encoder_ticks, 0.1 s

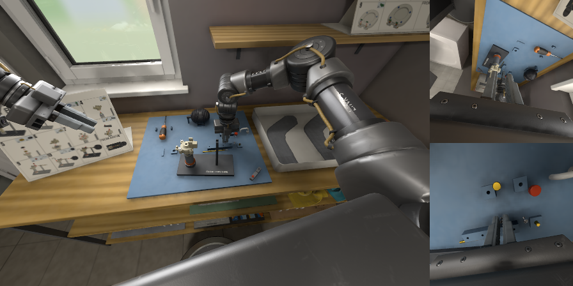R joints 101 20 -124 87 -61 12 -13, 574 -205 858, 0 0 -100, -16 -99 0, 7. L joints 121 51 -103 105 -62 40 69, 505 233 1127, 0 -56 -83, 100 0 0, 18. Torso joints 707. Base. Head -16 50. Camera 125 -21 1399, 62 -18 -76, -28 -96 0
3201,2272,639,3038,1356,2187,1896,7,3428,2627,876,3243,1339,2498,2830,18,707,0,0,2048,1865,2612

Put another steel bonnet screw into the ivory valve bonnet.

3215,2276,645,3049,1347,2194,1901,0,3428,2627,876,3244,1339,2498,2831,18,707,0,0,2048,1866,2612
